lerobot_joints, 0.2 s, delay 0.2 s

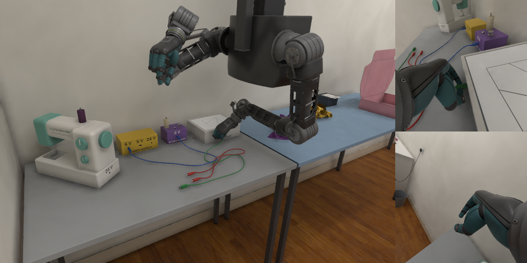R joints 67 0 -54 100 29 -91 41, 521 149 1260, 21 13 -97, 84 49 25, 10, tips 15 29 124, 15 65 126, 7 43 74, -10 40 66. L joints -14 4 -90 97 -52 -79 107, 69 -185 826, 1 -38 -93, -99 -14 4, 0, tips 14 -35 106, 19 -56 108, 6 -45 63, -10 -42 56. Torso joints 456. Base. Camera 841 881 1443, -47 -78 -40, -86 51 1
{"right_j1.pos": 66.9, "right_j2.pos": 0.5, "right_j3.pos": -53.7, "right_j4.pos": 100.2, "right_j5.pos": 29.2, "right_j6.pos": -90.7, "right_j7.pos": 40.7, "right_grip.pos": 11, "right_thumb_x.pos": 15.3, "right_thumb_y.pos": 28.6, "right_thumb_z.pos": 124.1, "right_index_x.pos": 15.1, "right_index_y.pos": 64.7, "right_index_z.pos": 125.5, "right_middle_x.pos": 6.6, "right_middle_y.pos": 43.1, "right_middle_z.pos": 73.9, "right_ring_x.pos": -10.0, "right_ring_y.pos": 40.5, "right_ring_z.pos": 65.7, "left_j1.pos": -14.0, "left_j2.pos": 3.6, "left_j3.pos": -89.9, "left_j4.pos": 97.3, "left_j5.pos": -51.7, "left_j6.pos": -79.5, "left_j7.pos": 107.4, "left_grip.pos": 0, "left_thumb_x.pos": 13.8, "left_thumb_y.pos": -35.4, "left_thumb_z.pos": 106.0, "left_index_x.pos": 18.5, "left_index_y.pos": -56.2, "left_index_z.pos": 107.9, "left_middle_x.pos": 6.3, "left_middle_y.pos": -44.9, "left_middle_z.pos": 62.9, "left_ring_x.pos": -10.4, "left_ring_y.pos": -42.4, "left_ring_z.pos": 55.7, "t1.pos": 456.3, "forward.pos": 0.0, "left.pos": 0.0, "turn_left.pos": 0.0}

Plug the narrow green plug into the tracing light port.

{"right_j1.pos": 66.8, "right_j2.pos": 0.8, "right_j3.pos": -53.7, "right_j4.pos": 100.6, "right_j5.pos": 29.3, "right_j6.pos": -90.9, "right_j7.pos": 40.6, "right_grip.pos": 11, "right_thumb_x.pos": 15.4, "right_thumb_y.pos": 28.4, "right_thumb_z.pos": 124.2, "right_index_x.pos": 15.0, "right_index_y.pos": 64.5, "right_index_z.pos": 125.5, "right_middle_x.pos": 6.5, "right_middle_y.pos": 43.2, "right_middle_z.pos": 73.8, "right_ring_x.pos": -10.1, "right_ring_y.pos": 40.6, "right_ring_z.pos": 65.1, "left_j1.pos": -14.3, "left_j2.pos": 1.9, "left_j3.pos": -90.0, "left_j4.pos": 96.2, "left_j5.pos": -52.0, "left_j6.pos": -79.7, "left_j7.pos": 107.3, "left_grip.pos": 0, "left_thumb_x.pos": 20.7, "left_thumb_y.pos": -56.9, "left_thumb_z.pos": 92.1, "left_index_x.pos": 23.9, "left_index_y.pos": -34.9, "left_index_z.pos": 92.6, "left_middle_x.pos": 6.3, "left_middle_y.pos": -45.0, "left_middle_z.pos": 62.9, "left_ring_x.pos": -10.4, "left_ring_y.pos": -42.0, "left_ring_z.pos": 56.3, "t1.pos": 456.5, "forward.pos": -0.2, "left.pos": 0.0, "turn_left.pos": 0.0}
